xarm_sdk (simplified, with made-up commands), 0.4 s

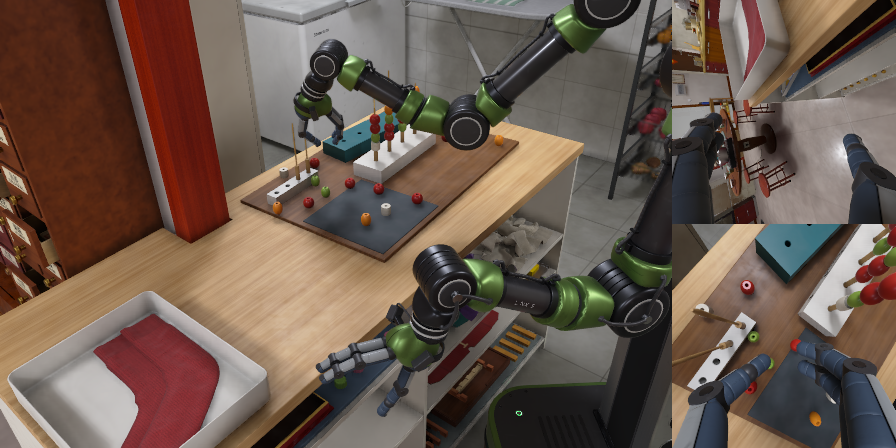R 647 -418 160, -20 -27 -94, -98 -3 22, 28, tips 0 -23 145, 12 22 146, -12 22 146. L 593 353 103, 78 20 -60, -58 -15 -80, 126, tips 0 75 145, 12 -74 147, -12 -74 147. Base. Camera 581 1011 861, 3 -83 -56, -100 0 -6
right.set_servo_cartesian([647.3, -418.5, 160.0, 167.0, -14.9, -85.0])
right.set_gripper_position(189)
right.move_thumb(0.0, -23.2, 145.3)
right.move_index(11.5, 22.0, 146.3)
right.move_middle(-11.5, 21.9, 146.4)
left.set_servo_cartesian([592.7, 352.8, 102.8, -126.7, -0.1, -75.7])
left.set_gripper_position(850)
left.move_thumb(0.0, 75.2, 145.4)
left.move_index(11.5, -74.1, 146.5)
left.move_middle(-11.5, -74.1, 146.5)
base.move(0.0, 0.0, 0.0)

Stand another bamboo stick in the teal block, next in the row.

right.set_servo_cartesian([722.5, -413.2, 111.1, 167.5, -15.1, -85.0])
right.set_gripper_position(190)
right.move_thumb(0.0, -22.9, 145.3)
right.move_index(11.5, 21.9, 146.6)
right.move_middle(-11.5, 22.1, 147.1)
left.set_servo_cartesian([592.7, 352.8, 102.8, -126.7, -0.2, -75.7])
